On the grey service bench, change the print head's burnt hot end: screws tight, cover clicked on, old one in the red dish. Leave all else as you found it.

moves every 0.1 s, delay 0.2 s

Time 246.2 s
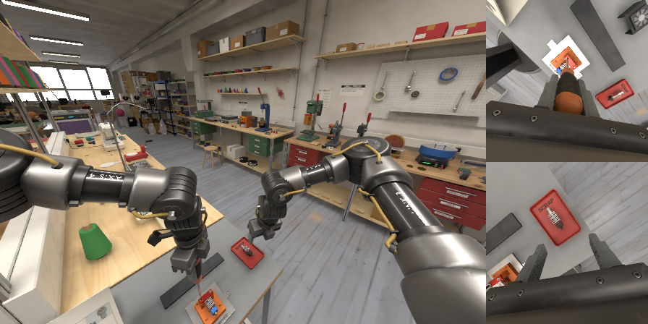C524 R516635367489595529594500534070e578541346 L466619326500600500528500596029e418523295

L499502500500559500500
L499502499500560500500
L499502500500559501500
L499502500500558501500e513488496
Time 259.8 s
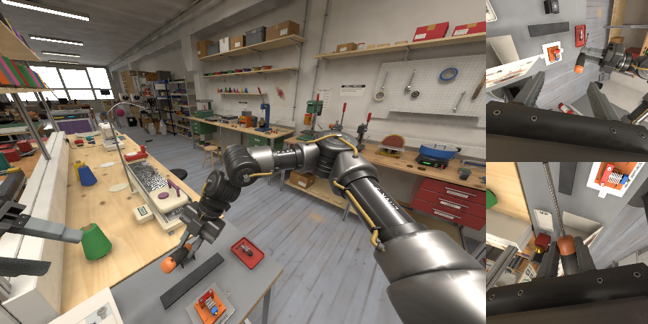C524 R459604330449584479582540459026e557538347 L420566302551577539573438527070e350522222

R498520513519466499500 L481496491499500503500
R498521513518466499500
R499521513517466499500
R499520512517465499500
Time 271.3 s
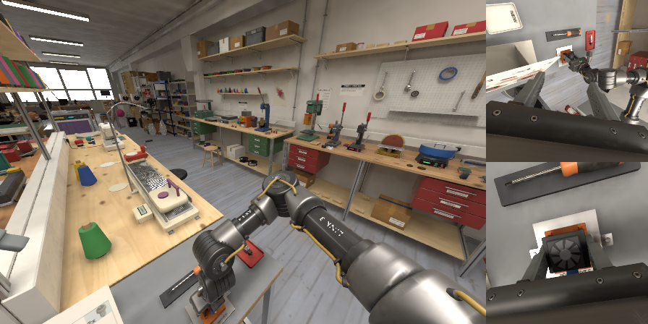C524 R470658328476594525574501568055e528566346 L405561295544581539577444529070e348523212

R499499499
R499498499
hold
hold
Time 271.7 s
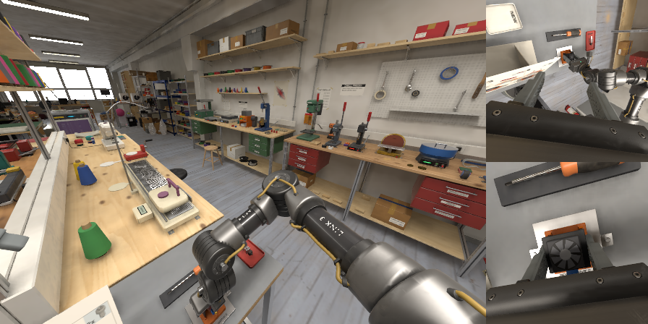C524 R470658327476594525574501568055e528565346 L405561295545581538577444529070e349523212

R499499499
R499501499500500500521
hold
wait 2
R500498500
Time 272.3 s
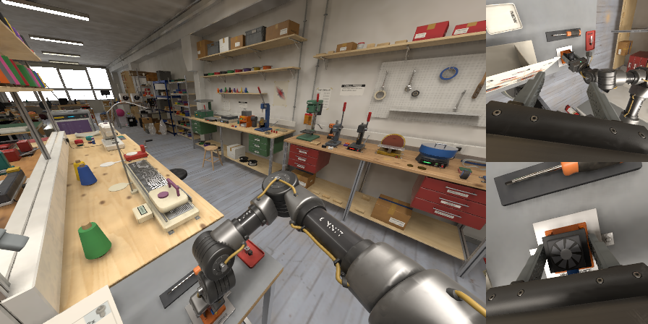C524 R470658327476594525574501568074e528566346 L405561295544581538577444529070e349523212

R501484500
R501470500
R505461501
R509460501e507461500
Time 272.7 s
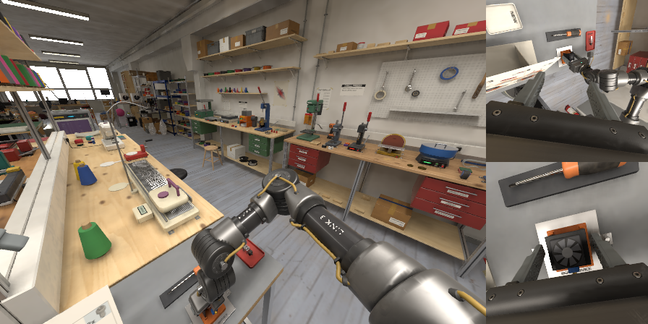C524 R470654327476594525574501568076e528564346 L405561295545581538577444529070e349523212

R516460502e511451498
R522460502e518449497
R526461502
R525463502
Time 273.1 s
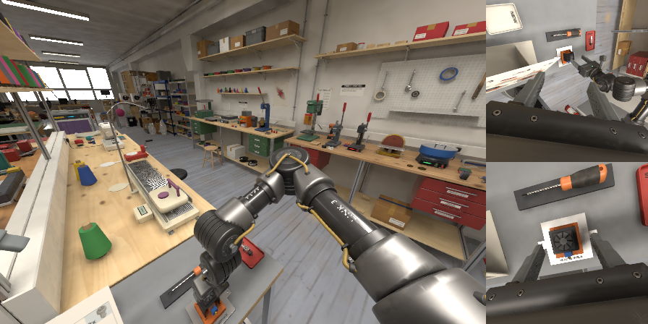C524 R474640328476594525574501568076e531548346 L405562295545581538577444529070e349523212

R516477502
R506492501
hold
hold
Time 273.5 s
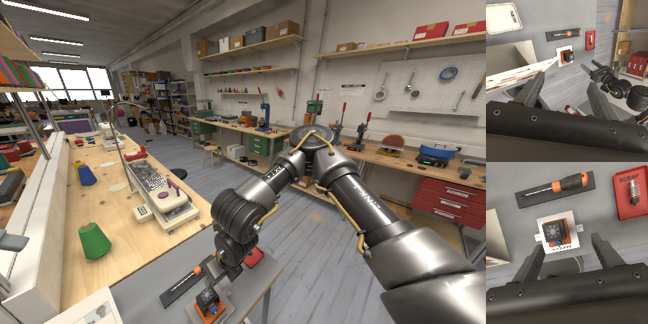C524 R482626328476594525574501568076e541534345 L405561295544581538577444529070e348523212

hold
hold
hold
hold
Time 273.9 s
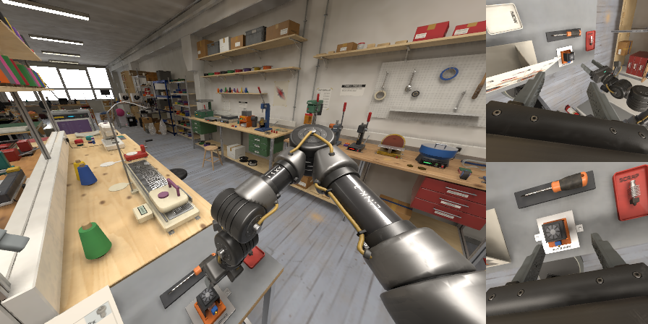C524 R483626328476594525574501568076e542534345 L405562295545581538577444529070e349523212

hold
hold
hold
hold
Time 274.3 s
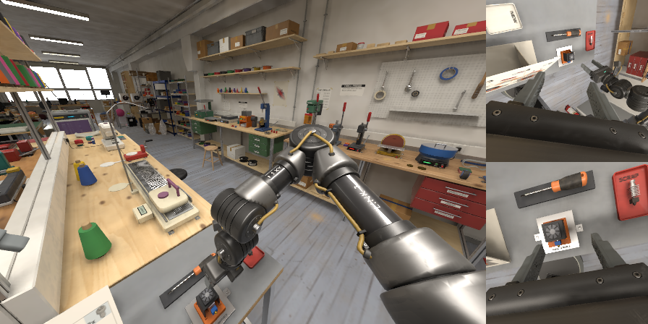C524 R483626328476594525574501568076e541534345 L405562295544581538577444529070e349523212

hold
hold
hold
hold
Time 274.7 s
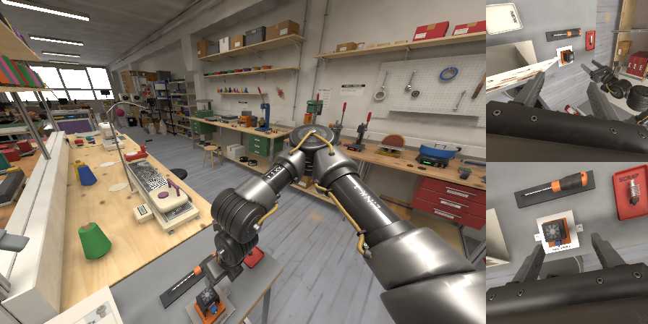C524 R483626328476594525574501568076e541534345 L405561295544581538577444529070e349523212

hold
hold
hold
hold
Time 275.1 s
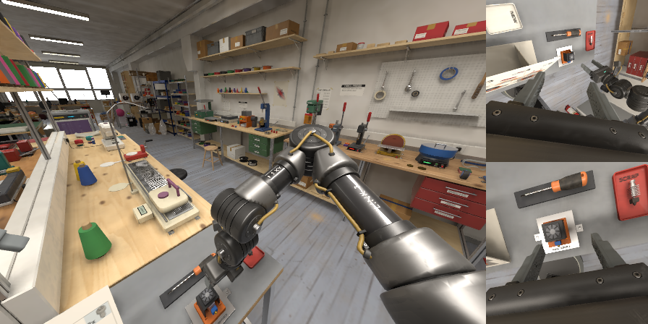C524 R483626328476594525574501568076e541534345 L405562295544581538577444529070e349523212

done
